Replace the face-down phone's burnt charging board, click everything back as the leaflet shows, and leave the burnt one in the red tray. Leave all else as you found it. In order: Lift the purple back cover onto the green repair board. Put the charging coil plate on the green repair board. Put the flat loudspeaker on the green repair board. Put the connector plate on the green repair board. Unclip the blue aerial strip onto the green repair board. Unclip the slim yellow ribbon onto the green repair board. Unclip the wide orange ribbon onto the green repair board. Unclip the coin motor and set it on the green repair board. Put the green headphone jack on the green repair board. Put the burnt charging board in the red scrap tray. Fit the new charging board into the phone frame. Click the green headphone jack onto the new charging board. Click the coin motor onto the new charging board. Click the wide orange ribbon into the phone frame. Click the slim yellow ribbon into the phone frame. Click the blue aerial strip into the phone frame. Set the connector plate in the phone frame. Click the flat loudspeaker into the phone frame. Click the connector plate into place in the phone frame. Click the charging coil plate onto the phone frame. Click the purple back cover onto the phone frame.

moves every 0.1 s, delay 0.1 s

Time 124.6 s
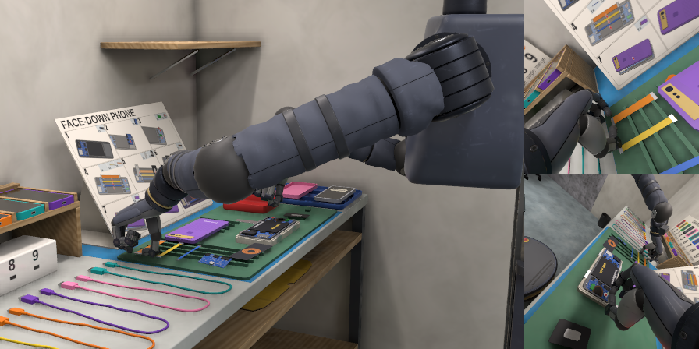C512 R507599632497600494459493409000t518540605i519551607m506544568r490542560l478541555e590573655 L438608572494600503591507460011t517472606i517435608m507456573r490460564l479461558e488547485

L500496500r500499501
L500494500
L500490500r500500501
L500490499
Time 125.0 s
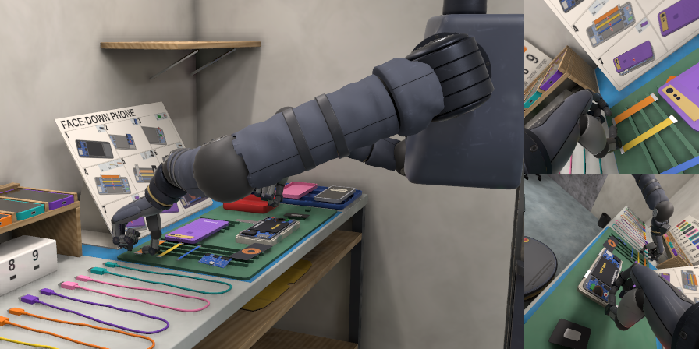C512 R507599632497600494459493409000t518540605i519551607m506544568r490542560l478541555e590573655 L438607572494600503591507460011t517472606i517435608m506456574r490460566l479461559e487546484

hold
L500499500
hold
hold
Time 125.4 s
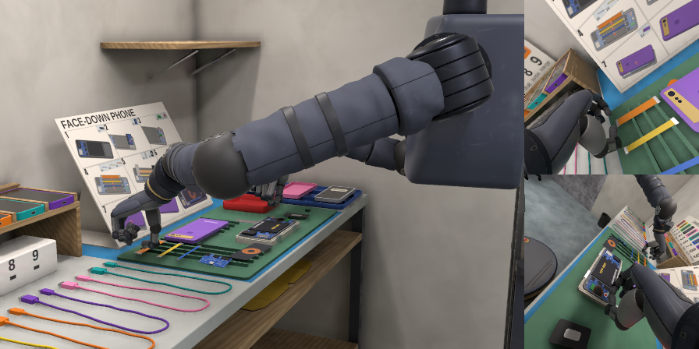C512 R507599632497600494459493409000t518540605i519551607m506544568r490542560l478541555e590573655 L438604572494600503591507460011t517472606i517435608m506456574r490460566l479461559e487545484

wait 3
Rt500501500i500499500m500500501r500500501l501499501
R499500498500501499500t500497500i500505500m500500502r500500502l501499502
R498501496501503499500t500492502i499510501m500501504l501498503
R498502495502503499500t500491501i499511500r500500502l500498503
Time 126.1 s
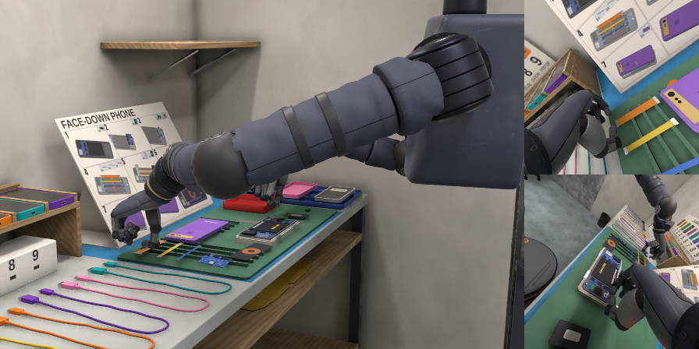C512 R507599632498600494458494409000t517538606i519554607m506544569r490542562l479540556e590573655 L438604572494600503591507460011t517472606i517435608m506456574r490460566l479461559e487545484

R498503495502503499500m500500502r500500502l500500502
R497504496502503499500m500500502l500500502
R498504497502503500500r500500502
R499503498501502500500m500500502l500500501
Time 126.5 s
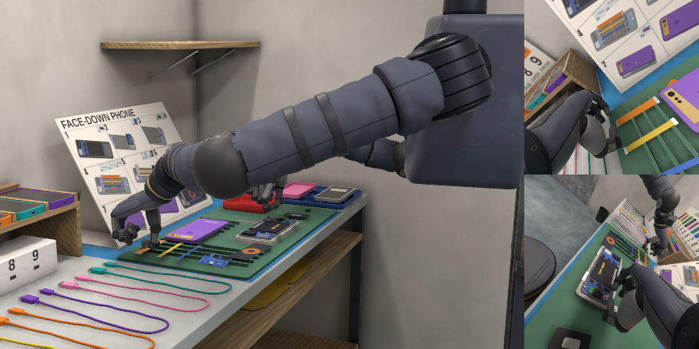C512 R506600630499600497454497411009t517530607i518563608m506544572r490542564l479539559e590574654 L438604572494600503591507460011t517472606i517435608m506456574r490460566l479461559e487545484

Rm500499501r500499501
Rm500499501r500499501
Rt500501500
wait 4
R500507500
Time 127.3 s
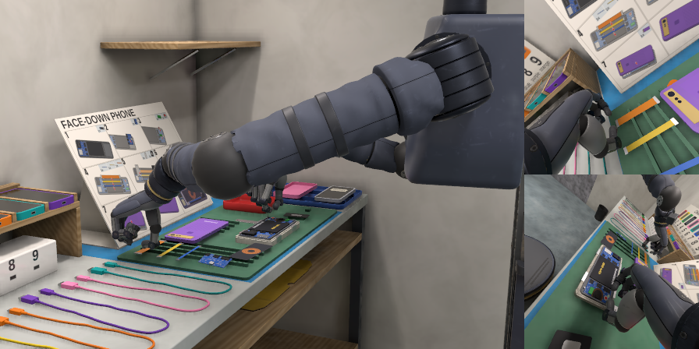C512 R506601630499600498453497412007t517531607i518564608m506544574r490540566l479539560e590574654 L438604572494600503591507460011t517472606i517435608m506456574r490460566l479461559e487545484

R500513500
R500512499
R500507500
R500504500
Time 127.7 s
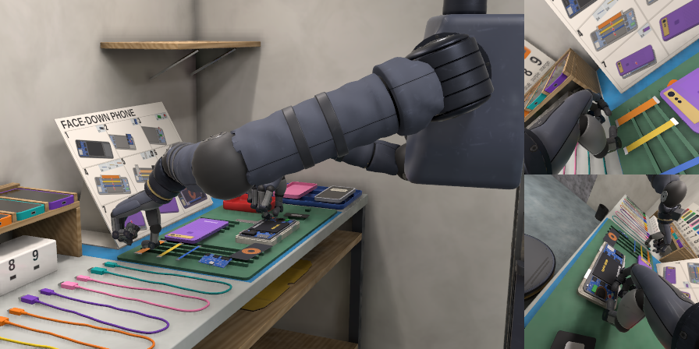C512 R505605629499600498453497412007t517531607i518564608m506544574r490540566l479539560e590575653 L438604572494600503591507460011t517472606i517435608m506456574r490460566l479461559e487545484

R500504500
hold
Ri499500501
Rt500499500
hold
Rt500503500i500497501
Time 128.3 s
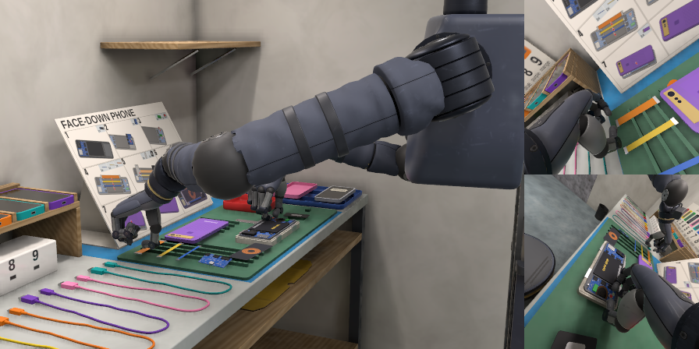C512 R505606629499600498453497412008t517531606i518563607m506543574r490540566l479539560e591575653 L438604572494600503591507460011t517472606i517435608m506456574r490460566l479461559e487545484

Rt500504501i500496501
R500501501i500496501
Rt500503500i500496500
R500502500t500503500i500495500
Ri501495500 L500500500
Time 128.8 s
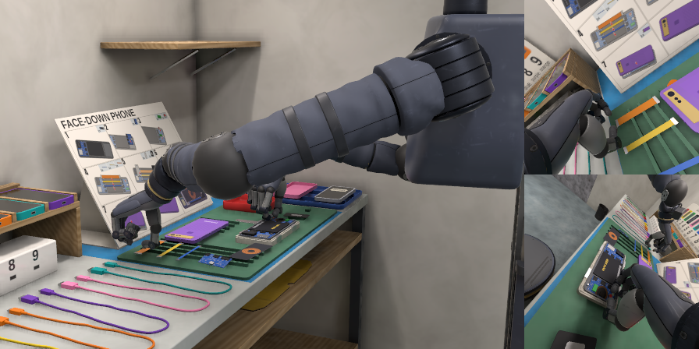C512 R505606630499600498453497412002t517534607i518559608m506543574r490540566l479539560e591575653 L438604572494600503591507460011t517472606i517435608m506456574r490460566l479461559e487545484

Rt500502500i500496500
R501502500t500498500i500498500
Rt501502498i501497498m500500499r500500499l500501499
Rm500500498l500501498
Rt501503498i501496498m500500498r500500498
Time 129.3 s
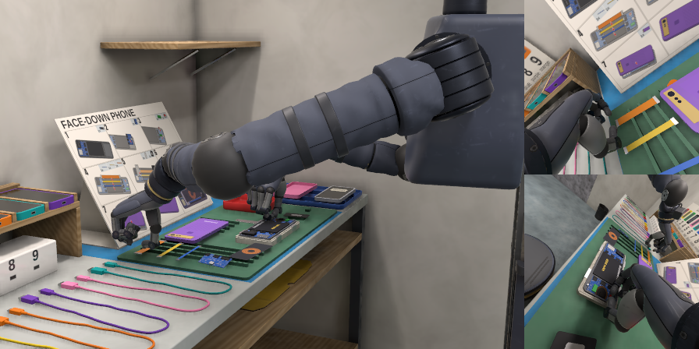C512 R505606629499600498453497412000t518535606i519555607m506543573r490540565l478539559e591575653 L438604572494600503591507460011t517472606i517435608m506456574r490460566l479461559e487545484

R501500500t500503499m500500498
R501498500l501500499
R501497500t500504499m500500499r500500499
R501496500t501505498i501495498m500500499
R501495500t501505498i501494497r499501498l500500499
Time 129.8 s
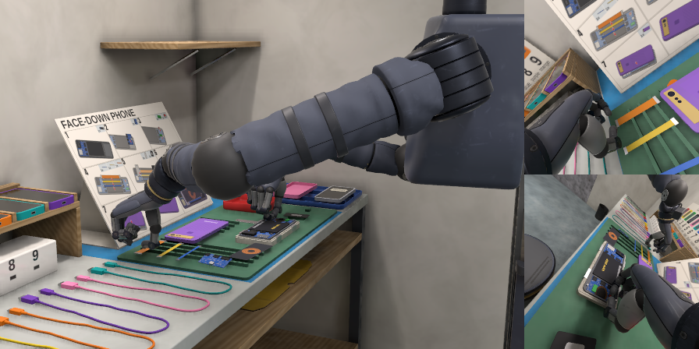C512 R505605629499600498453498412000t517535606i519555608m506544571r490540563l479540557e590575653 L438604572494600503591507460011t517472606i517435608m506456574r490460566l479461559e487545484

R501495500t501506497i501493496m500500498
R500496500t500505498i500495498l500500499
R500497500t500505498r500500499l500500499
R500498500t501506498i501495498m500500499
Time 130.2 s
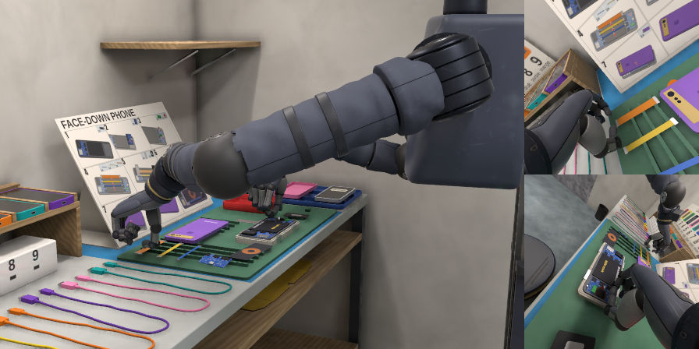C512 R506604629499600498453497412000t518539605i520550606m506544569r490541562l479540556e590575653 L438604572494600503591507460011t517472606i517435608m506456574r490460566l479461559e487545484

R500498500t501507497i501494497r500500499l500501499
Rt501508496i501493496m500500499
Rt501509496i501492496r500501499l501500499
Rt500505498i500496498m500500497r500501497l501501498
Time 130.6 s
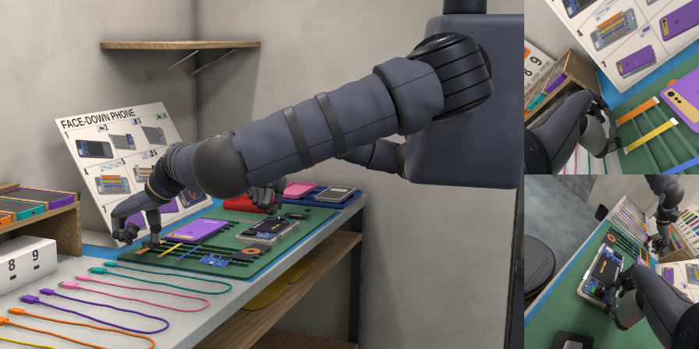C512 R506603630499600498453497412000t518540605i520550606m506544568r490541561l478540555e590574653 L438604572494600503591507460011t517472606i517435608m506456574r490460566l479461559e487545484

Rt500501500i499500500
Rm500501498
Rm500501500r500500501l500499500
Rt500501499m500500502l500499501
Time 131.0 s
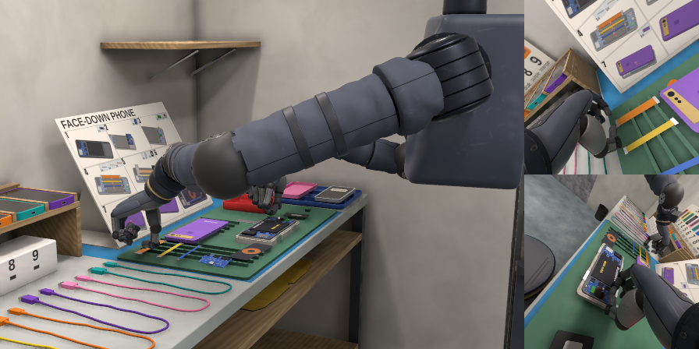C512 R506603630499600498453497412000t517539606i520551607m506544566r490542559l478541553e590574653 L438604572494600503591507460011t517472606i517435608m506456574r490460566l479461559e487545484

hold
Rr500500501
Rm500500501l501500501
hold
R500499500
R500498500
R500496500
R500493500
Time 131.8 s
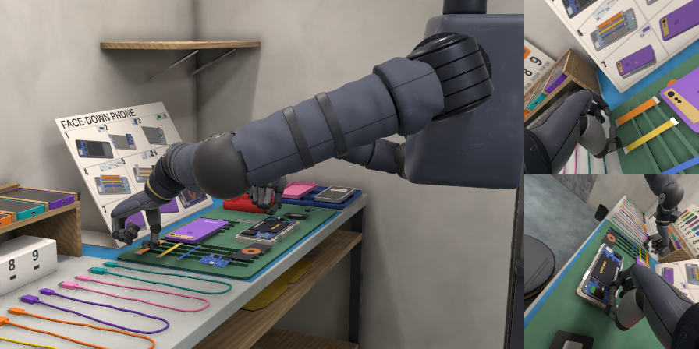C512 R506603630499600498453497412000t517539606i520551607m506544568r490542560l479540555e590574654 L438604572494600503591507460011t517472606i517435608m506456574r490460566l479461559e487545484

R500492500
hold
hold
hold
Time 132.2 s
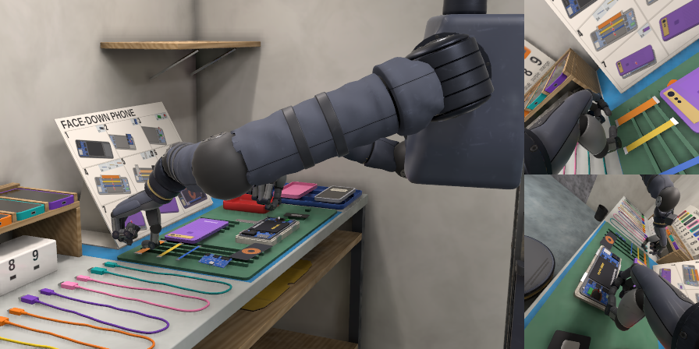C512 R505600630499600498453497412000t517539606i520551607m506544568r490542560l479540555e590574654 L438604572494600503591507460011t517472606i517435608m506456574r490460566l479461559e487545484

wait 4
Ri500500499m500500501r500499501
Rt500497500i499505500m500500503r500499503l500500502
Rt500493502i498510501m500500505r500499505l501498503
Rt500492501i498511501m500500502r500499505l500498503
Rm500500502r500500502l500499503
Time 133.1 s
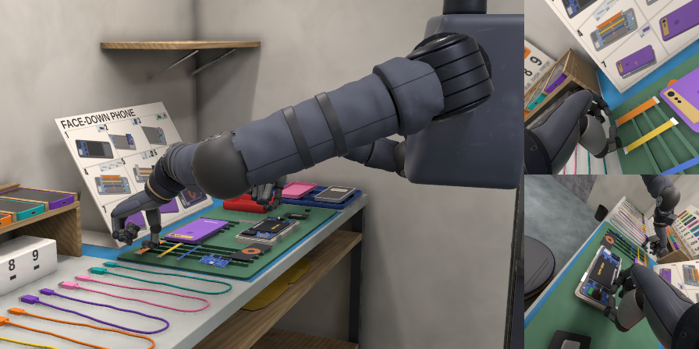C512 R505600630499600498453497412003t517533607i518560608m506544572r490540565l479539558e590574654 L438604572494600503591507460011t517472606i517435608m506456574r490460566l479461559e487545484

Rm500500502r500500501
hold
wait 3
R500501500
hold
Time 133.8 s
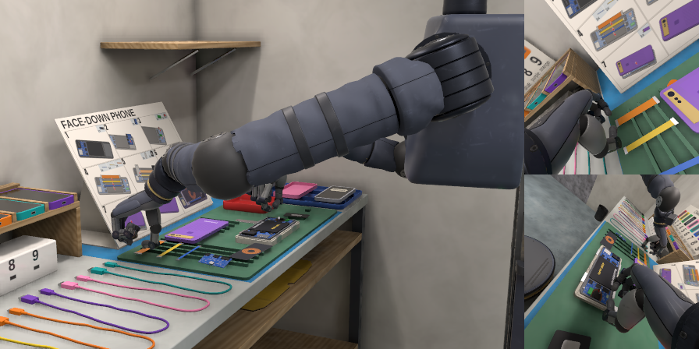C512 R505600630499600498453497412008t517531607i518564608m507544574r490540566l479539559e590574654 L438604572494600503591507460011t517472606i517435608m506456574r490460566l479461559e487545484

R500502500
hold
hold
hold
